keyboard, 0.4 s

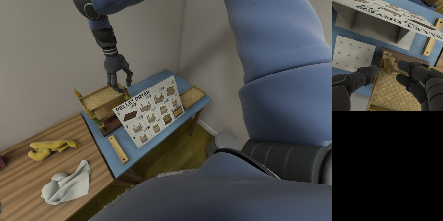R -240 421 491, 2 100 -6, -55 -4 -83, 36, tips 0 -30 177, 15 29 178, -15 29 178. Base. Camera 1481, 0 80 60, 100 0 0

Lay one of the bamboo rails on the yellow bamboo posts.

> a4 r34 s56 i1 e3 z5 thumb 0 -3 0 index 0 3 0 middle 0 3 0
